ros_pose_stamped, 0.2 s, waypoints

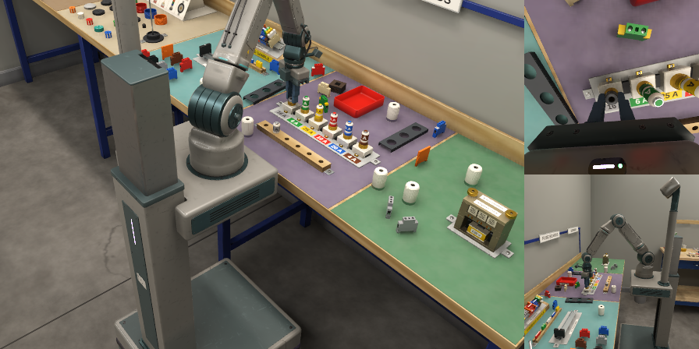R 506 186 55, 1 0 -100, -13 -99 0, 22. Base. Camera -608 -948 968, 52 59 -62, 77 -64 3
pose: {position: {x: 0.5064, y: 0.1857, z: 0.0553}, orientation: {x: 0.998, y: -0.063, z: 0.004, w: 0.002}}
gripper: {position: 0.0224}
base: {forward: 0.0000, left: 0.0000, turn_left: 0.000}

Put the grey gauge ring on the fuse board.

pose: {position: {x: 0.5065, y: 0.1858, z: 0.0532}, orientation: {x: 0.998, y: -0.063, z: 0.003, w: 0.002}}
gripper: {position: 0.0404}
